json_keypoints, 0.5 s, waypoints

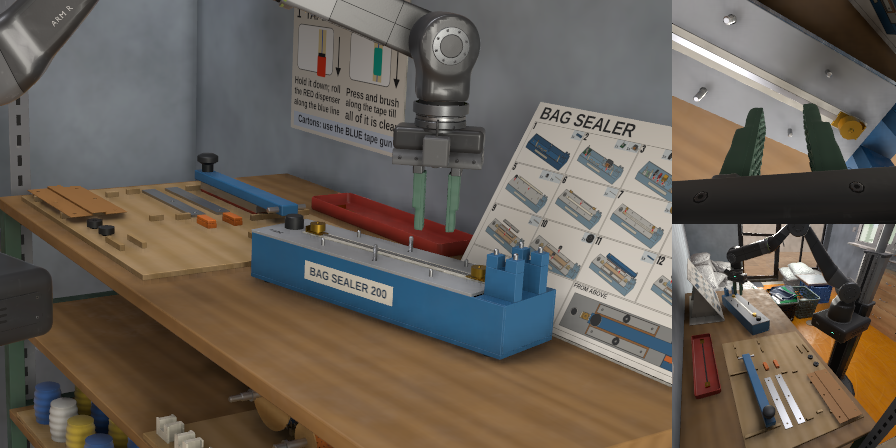R 508 -467 136, 0 -1 -100, 51 -86 1, 28. Base. Camera -607 -1275 461, 73 64 -24, 67 -75 4
{"arm": {"points": [508.0, -465.4, 255.7, 495.7, -445.7, 135.5, 520.6, -487.3, 135.9]}, "base": [0.0, 0.0, 0.000]}

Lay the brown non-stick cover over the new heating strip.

{"arm": {"points": [512.3, -271.1, 260.3, 493.1, -250.9, 140.3, 530.2, -292.1, 140.3]}, "base": [0.1, 0.0, 0.000]}
